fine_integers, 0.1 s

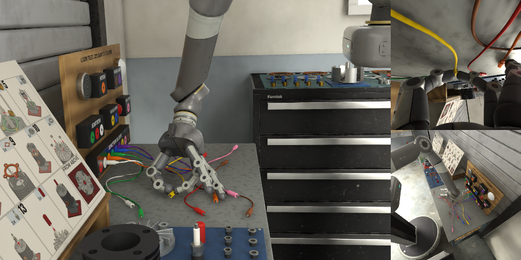R 556 191 16, 1 66 -75, -98 16 13, 2, tips 0 -14 159, 30 113 166, 0 11 161, -30 104 172. Base. Camera 275 1131 411, 22 -94 -24, -97 -22 -3
55586,19120,1556,-16213,20079,7428,243,0,-1436,15906,3034,11264,16645,0,1137,16082,-3034,10420,17190,0,0,0

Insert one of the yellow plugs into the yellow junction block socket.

55584,19131,2755,-16216,20030,7396,0,0,884,14126,3034,10463,17139,0,-2449,13085,-3034,9812,17508,10,0,3
